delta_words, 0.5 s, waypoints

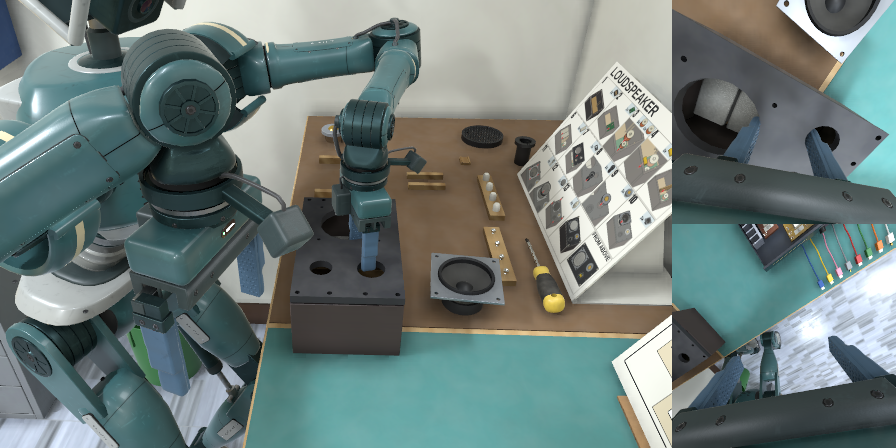R -100 347 351, 0 100 0, -38 0 -93, 110. L 41 541 711, 0 100 -1, 24 -1 -97, 57. Base. Camera 656, 0 57 82, 100 0 0

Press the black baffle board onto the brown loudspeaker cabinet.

R right 0 L right 1 down 5 tipaway 0 close 10 B500500500
